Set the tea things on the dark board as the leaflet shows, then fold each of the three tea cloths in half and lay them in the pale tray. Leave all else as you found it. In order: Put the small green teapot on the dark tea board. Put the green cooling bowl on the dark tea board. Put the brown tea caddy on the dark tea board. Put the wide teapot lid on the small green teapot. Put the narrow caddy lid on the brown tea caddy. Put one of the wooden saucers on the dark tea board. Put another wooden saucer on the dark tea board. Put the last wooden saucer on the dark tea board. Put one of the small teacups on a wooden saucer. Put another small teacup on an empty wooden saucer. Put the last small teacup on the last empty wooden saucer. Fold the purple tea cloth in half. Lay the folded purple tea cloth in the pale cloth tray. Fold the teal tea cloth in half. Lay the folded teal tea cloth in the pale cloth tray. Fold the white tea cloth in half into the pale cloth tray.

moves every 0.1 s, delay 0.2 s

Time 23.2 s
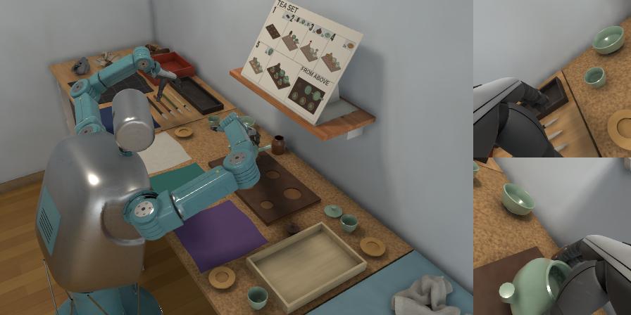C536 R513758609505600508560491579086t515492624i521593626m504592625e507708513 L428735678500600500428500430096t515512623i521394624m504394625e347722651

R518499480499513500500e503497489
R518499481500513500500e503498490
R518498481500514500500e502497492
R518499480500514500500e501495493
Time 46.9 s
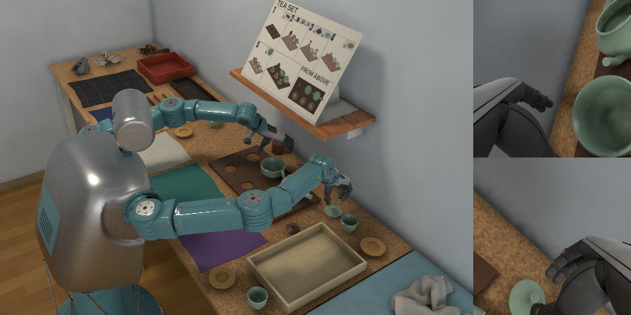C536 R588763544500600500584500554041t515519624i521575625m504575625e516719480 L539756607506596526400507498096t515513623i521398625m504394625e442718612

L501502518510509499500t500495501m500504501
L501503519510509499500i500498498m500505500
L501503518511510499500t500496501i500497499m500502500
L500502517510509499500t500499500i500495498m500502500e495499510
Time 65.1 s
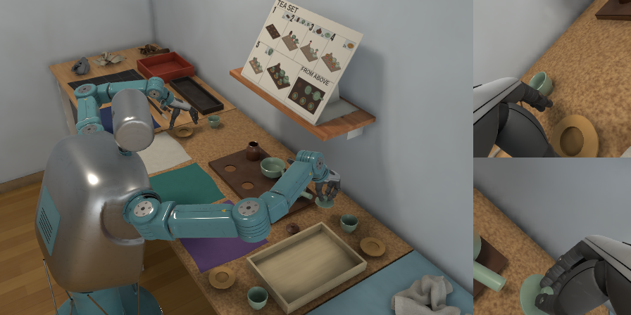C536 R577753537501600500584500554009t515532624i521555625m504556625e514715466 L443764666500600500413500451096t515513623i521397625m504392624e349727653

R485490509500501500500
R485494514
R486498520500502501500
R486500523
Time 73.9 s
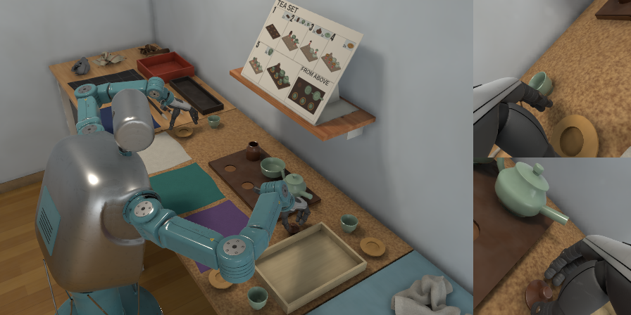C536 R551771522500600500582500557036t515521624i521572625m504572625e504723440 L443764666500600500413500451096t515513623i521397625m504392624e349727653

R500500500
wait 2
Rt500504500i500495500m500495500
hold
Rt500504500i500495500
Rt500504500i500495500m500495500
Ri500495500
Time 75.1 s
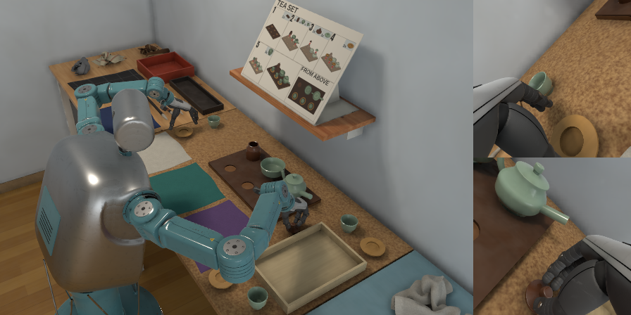C536 R551771522500600500582500557022t516527624i521564625m504564625e504723440 L443764666500600500413500451096t515513623i521397625m504392624e349727653

Rt499504500i500494500m500495500
Rt499504500i500494500m500495500
Rt500501499i500498499m500500499
Rt501506498i500497498m500499499
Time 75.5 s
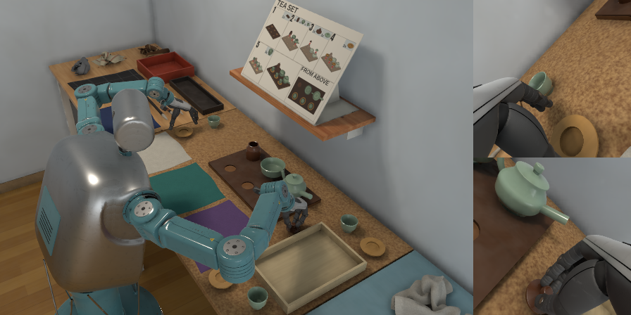C536 R551771522500600500582500557011t515532624i521557626m504558625e504723440 L443764666500600500413500451096t515513623i521397625m504392624e349727653

Rt501510497i499495498m500498499
Rt501511497i499494498m500497499
Ri499493497m500496498
Rt501510497i500492497
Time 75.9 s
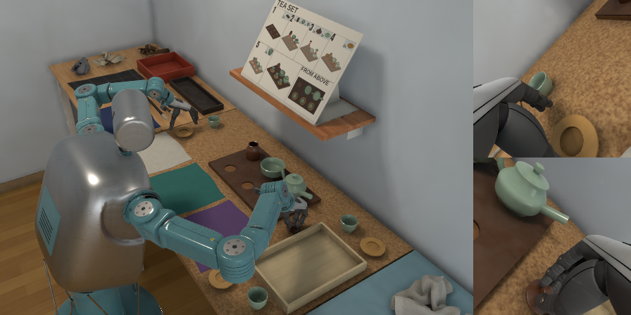C536 R551771522500600500582500557009t515533624i521556625m504557625e504723440 L443764666500600500413500451096t515513623i521397625m504392624e349727653

hold
Ri499493498
hold
hold
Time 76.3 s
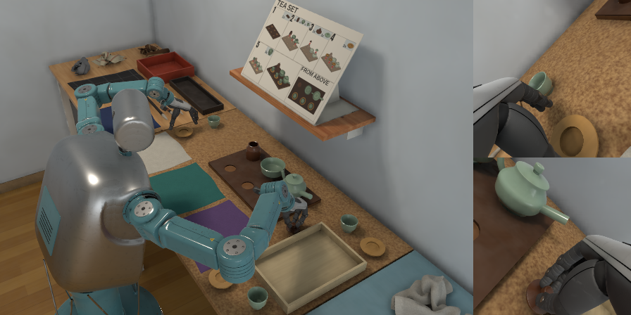C536 R551771522500600500582500557008t515533624i521555625m504557625e504723440 L443764666500600500413500451096t515513623i521397625m504392624e349727653

R500497500
R500494500
R500489500
R499484501e500492501
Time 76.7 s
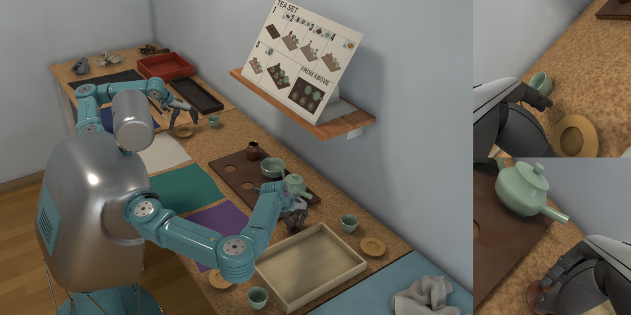C536 R551771522500600500582500557008t515533624i521555626m504557625e504723440 L443764666500600500413500451096t515513623i521397625m504392624e349727653

R497480505
R495479510
R491483519
R487487527500499500500
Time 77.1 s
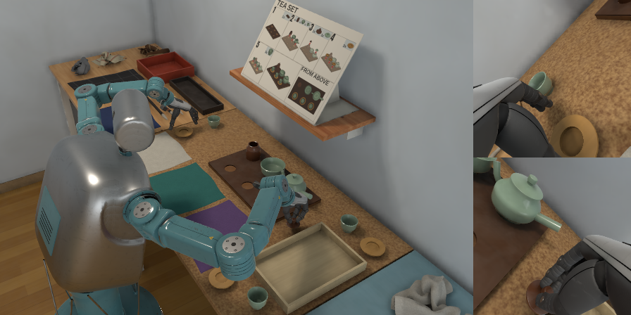C536 R550764523500600500582499557008t515533624i521555626m504557625e504721440 L443764666500600500413500451096t515513623i521397625m504392624e349727653

R484491531500498500500
R483493532500498500500
R483493533500498500500e509486525
R483493533500498500500
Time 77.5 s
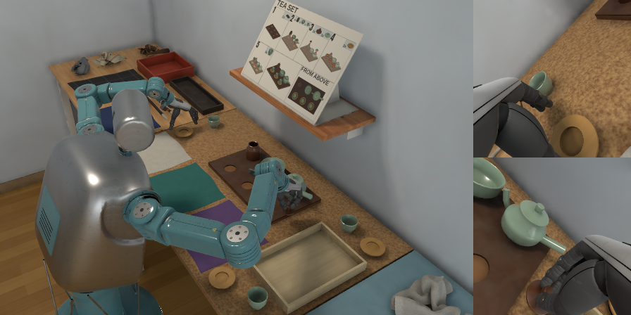C536 R545759533500600500581500558008t515533624i521555626m504557625e508717447 L443764666500600500413500451096t515513623i521397625m504392624e349727653

R484492533500498500500
R484493533
R484493532500499500500
R483493532500498500500e504487529
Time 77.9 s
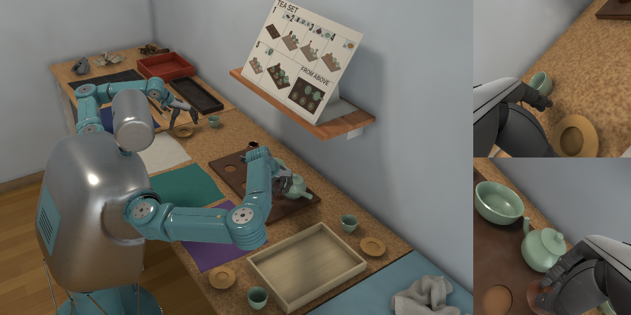C536 R538755547500600500579500561008t515533624i521555626m504557625e511712458 L443764666500600500413500451096t515513623i521397625m504392624e349727653

R483493533
R484492533501498500500
R484492533501498500500
R485493532500498500500
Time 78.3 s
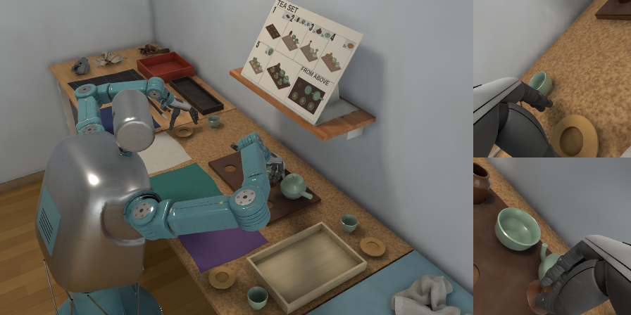C536 R531753560500600499578500562008t515533624i521555626m504557625e513707471 L443764666500600500413500451096t515513623i521397625m504392624e349727653

R486495533500498500500
R487495534e496493532
R489496534500498500500e494493534
R491496535e493495533
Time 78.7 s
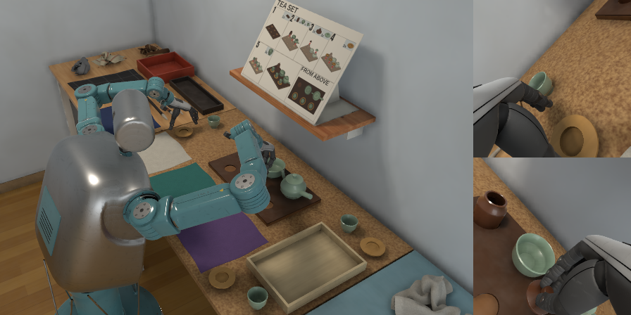C536 R525750574500600500576500564008t515533624i521555626m504557625e513704485 L443764666500600500413500451096t515513623i521397625m504392624e349727653

R493498536501498500500e493499533
R494498536501498500500
R496499536500498500500
R497499536500498499500
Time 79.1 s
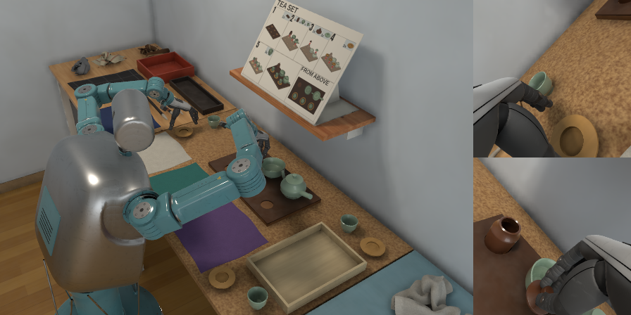C536 R521748589500600500575500566008t515533624i521555626m504557625e510702499 L443764666500600500413500451096t515513623i521397625m504392624e349727653

R498500536501498499500
R499500534501498500500
R499501530501498500500
R499501527
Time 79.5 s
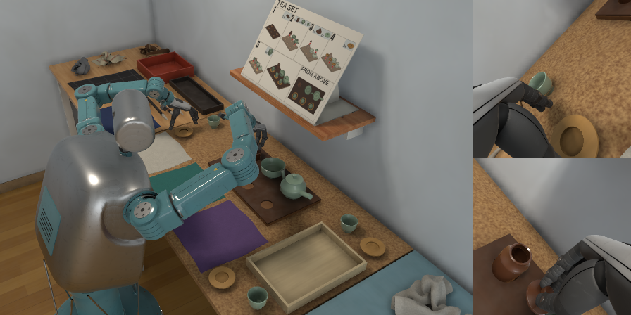C536 R519748604500600500573500568008t515533624i521555626m504557625e505704514 L443764666500600500413500451096t515513623i521397625m504392624e349727653

R499500523500499499500
R499501519
R499502515
R500502512501499500500
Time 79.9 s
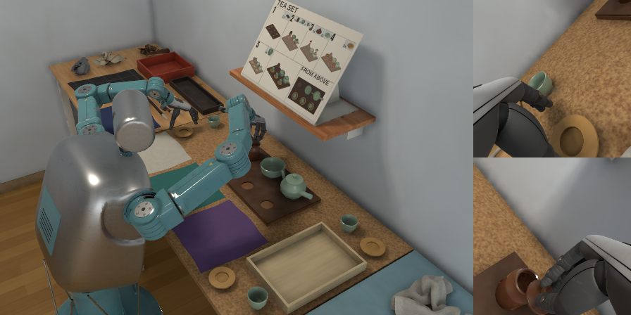C536 R519748616500600500571500570008t515533624i521555626m504557625e499707525 L443764666500600500413500451096t515513623i521397625m504392624e349727653

R500502508
R500502505
hold
hold
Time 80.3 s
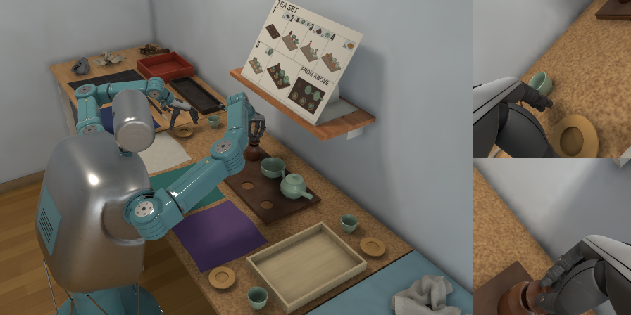C536 R518749621500600500571500571008t515533624i521555626m504557625e496709530 L443764666500600500413500451096t515513623i521397625m504392624e349727653

hold
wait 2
R500502500
R500503500
R500505500
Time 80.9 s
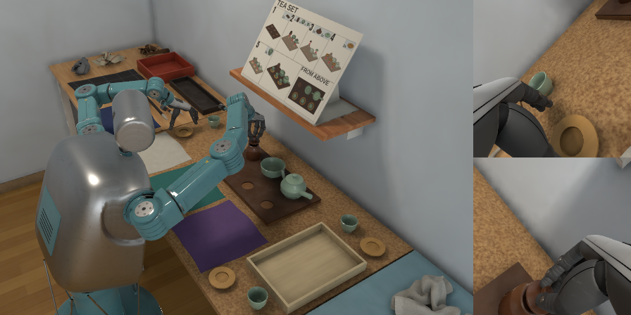C536 R518749621500600500571500571008t515533624i521555626m504557625e495709531 L443764666500600500413500451096t515513623i521397625m504392624e349728653

R500504500
R500504500
R500504500
R500504500
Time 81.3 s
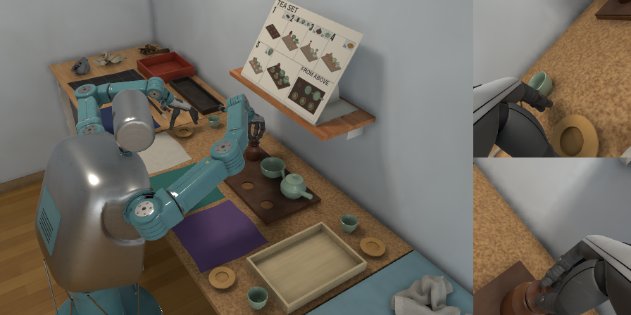C536 R518751621500600500571500571008t515533624i521555626m504557625e496710531 L443764666500600500413500451096t515513623i521397625m504392624e349728653

R500503500
R500503500
hold
hold
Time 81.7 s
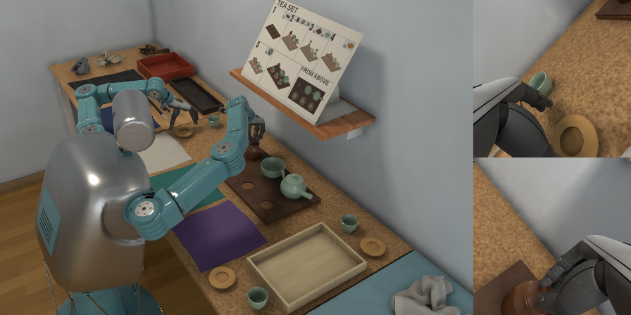C536 R518752621500600500571500571008t515533624i521555626m504557625e496711531 L443764666500600500413500451096t515513623i521397625m504392624e349728653

hold
Rt500505499i500496499m500498500
R500501500t500499500i500499500m500499500
Ri500501500m500501500
Rt500499500i500502500m500502500
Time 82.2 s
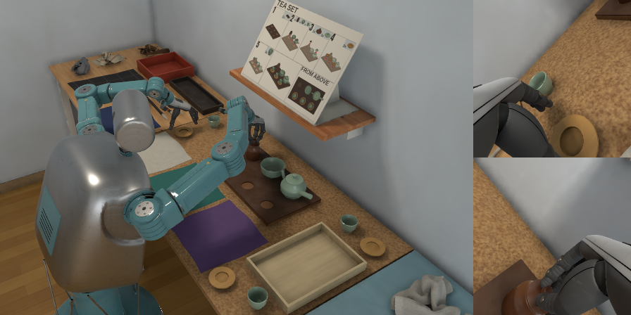C536 R518753621500600500571500571009t515533624i521555626m504557625e496711531 L443764666500600500413500451096t515513623i521397625m504392624e349727653

Rt500499500i500503500m500503500
Rt500498500i500503500m500503500
Rt500491500i500512500m500510500
Rt500490500i500514500m500512500
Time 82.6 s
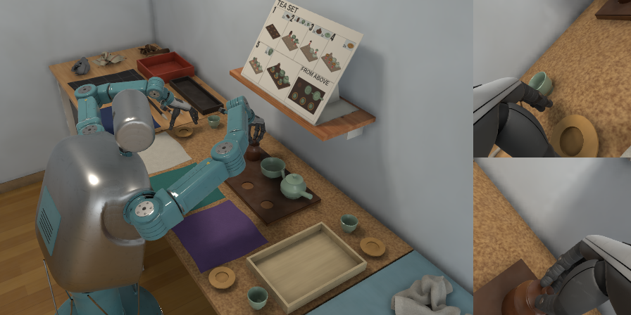C536 R518753621500600500571500571013t515531624i521558626m504559625e496711531 L443764666500600500413500451096t515513623i521397625m504392624e349728653

Rt500493500
hold
hold
hold
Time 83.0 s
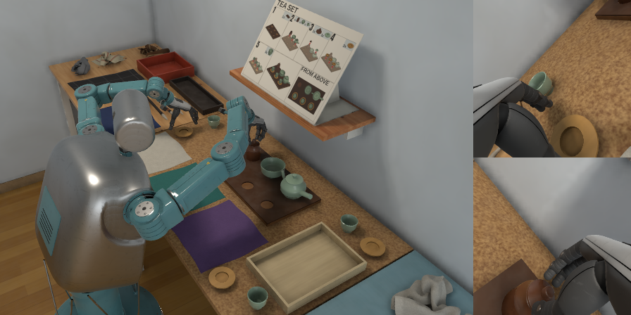C536 R518753621500600500571500571034t515522624i521571626m504571625e496711531 L443764666500600500413500451096t515513623i521397625m504392624e349728653

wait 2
R499496500
R499493499t500499500i500501500m500502500
R498489494
R497489487500499500500t500498500i500502500m500502500
R494491475500497500500t500496500i500504499m500504500
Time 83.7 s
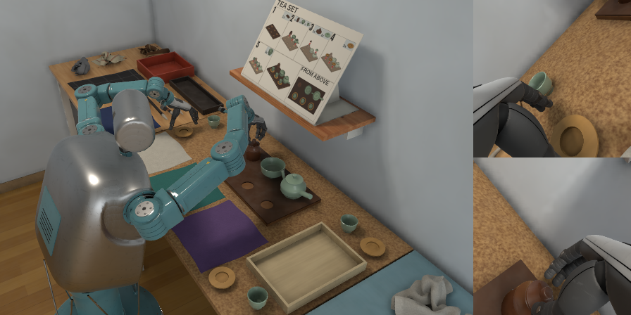C536 R518752621500600500571500571036t515521624i521572626m504572625e496711531 L443764666500600500413500451096t515513623i521397625m504392624e349727653

R492496464499495500500t501498500i500502499m500502500
R491499458499495500500t501495500i500505500m500505500
R490499457500495501500t500497500i500502500m500502500
R490499457500495501500t500493500i500506500m500506500
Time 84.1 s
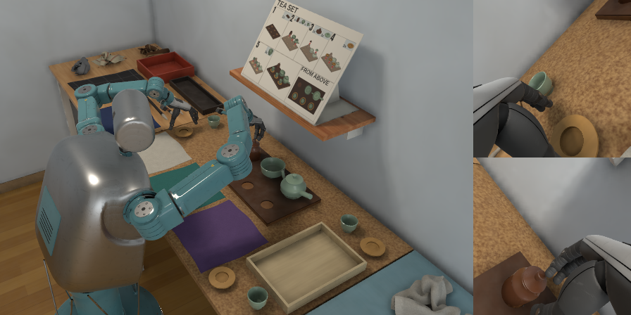C536 R516748612501600500568499573042t515519624i521575625m504576625e502707520 L443764666500600500413500451096t515513623i521397625m504392624e349728653

R491500457499494501500t500498500i500502500m500502500
R492500457499494500500t500494500i500506500m500506500
R493500457500494500500t500498500i500502500m500502500
R495500457500493501500t500494500i500506500m500506500
